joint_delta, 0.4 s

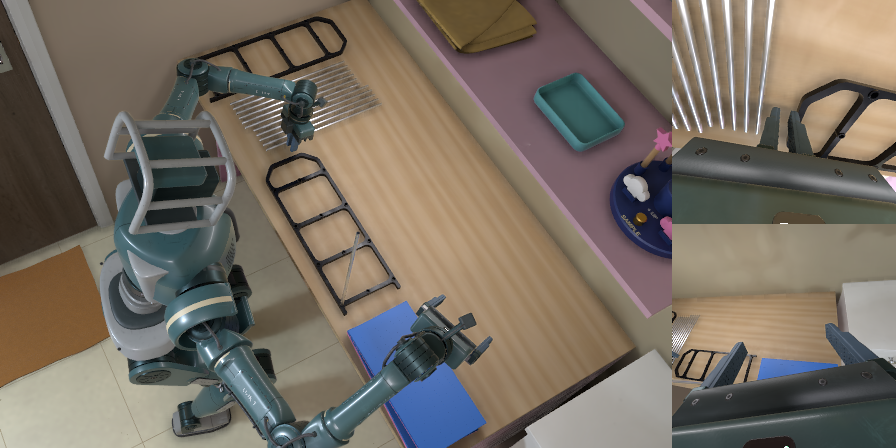R joints 111 75 -69 87 -76 77 -9, 513 -413 446, 74 36 -57, 44 -90 0, 110. L joints 53 64 -57 98 -98 97 40, 416 360 36, -15 -5 -99, 17 -98 2, 13. Torso joints 309. Base. Camera 8 -785 1728, 23 44 -87, 94 -32 8

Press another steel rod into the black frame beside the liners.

L500501497497496505502500
